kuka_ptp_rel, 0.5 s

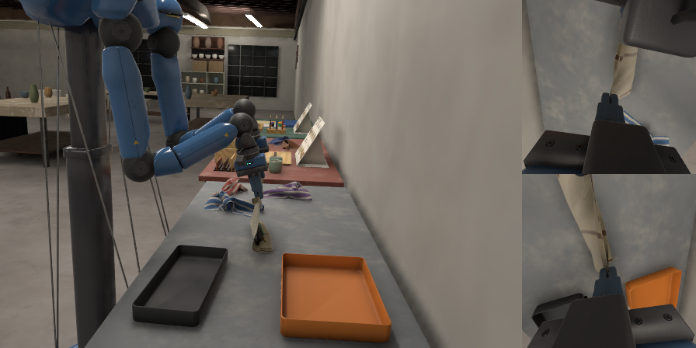R joints -22 0 117 -6 -103 -70, 456 -90 969, 27 0 -96, 96 0 27, 3. L joints -29 6 118 -8 -109 -64, 454 41 1003, 28 0 -96, -96 0 -28, 2. Torso joints 768. Base. Camera 523 -1439 1342, -4 97 -22, 100 5 4

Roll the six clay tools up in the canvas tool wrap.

R: PTP_REL {A1 0.95, A2 1.80, A3 -2.99, A4 0.50, A5 1.07, A6 -0.66}
R: GRIP(5.8)
L: PTP_REL {A1 1.20, A2 1.74, A3 -3.22, A4 0.42, A5 1.32, A6 -0.86}
L: GRIP(5.6)
